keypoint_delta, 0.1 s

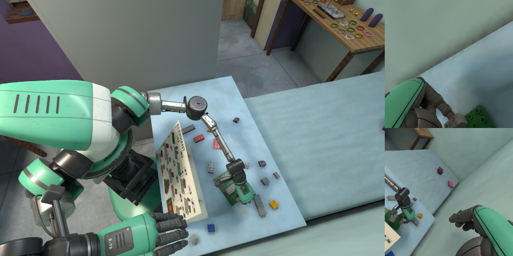R -91 440 12, 19 98 -3, 91 -16 38, 96, tips 15 -12 123, 21 106 124, 4 106 125, -13 107 122, -28 104 102. L 213 948 172, 4 100 0, -49 2 87, 5, tips 18 -30 125, 16 -54 126, 6 -45 63, -10 -43 56, -22 -42 51. Base. Camera 1697, -2 85 53, 100 3 0

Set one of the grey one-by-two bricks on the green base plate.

R500500500 L500495500503499495498499504t503480494i503518492m500501501r500500500l500500500 B500500500
